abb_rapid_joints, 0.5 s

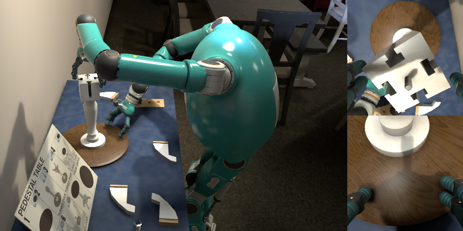R joints 64 36 -77 99 34 -48 129, 464 25 40, 38 44 -82, 77 -64 1, 90, tips 0 -54 146, 12 53 147, -12 53 147. L joints 104 49 -72 84 -82 95 52, 529 118 337, 1 0 -100, 99 -10 1, 110, tips 0 69 146, 12 -58 147, -12 -59 147. Torso joints 460. Base. Camera -32 1303 1059, 14 -81 -56, -97 -22 7
T_ROB_R: MoveAbsJ [63.6,36.2,-77.1,99.5,34.0,-48.2,128.5], vmax, fine, tool0;
T_ROB_R: g_MoveTo 89.9;
T_ROB_R: Set_thumb [0.0,-54.1,145.6];
T_ROB_R: Set_index [11.5,52.8,146.7];
T_ROB_R: Set_middle [-11.5,53.0,147.0];
T_ROB_L: MoveAbsJ [104.2,49.3,-71.9,84.3,-82.3,94.5,52.1], vmax, fine, tool0;
T_ROB_L: g_MoveTo 110.2;
T_ROB_L: Set_thumb [0.0,69.0,145.6];
T_ROB_L: Set_index [11.5,-58.2,147.0];
T_ROB_L: Set_middle [-11.5,-58.5,147.0];
Set_torso [460.1];
Set_base [0.0,0.0,0.0];

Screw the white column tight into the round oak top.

T_ROB_R: MoveAbsJ [63.6,36.3,-77.2,98.8,34.9,-47.3,128.1], vmax, fine, tool0;
T_ROB_R: g_MoveTo 90.1;
T_ROB_R: Set_thumb [0.0,-54.5,145.5];
T_ROB_R: Set_index [11.5,53.1,146.7];
T_ROB_R: Set_middle [-11.5,53.7,147.5];
T_ROB_L: MoveAbsJ [104.2,48.8,-72.0,83.4,-82.6,94.4,51.0], vmax, fine, tool0;
T_ROB_L: g_MoveTo 76.0;
T_ROB_L: Set_thumb [0.0,45.9,148.9];
T_ROB_L: Set_index [11.5,-41.0,147.5];
T_ROB_L: Set_middle [-11.5,-41.4,148.3];
Set_base [-0.2,0.1,0.0];
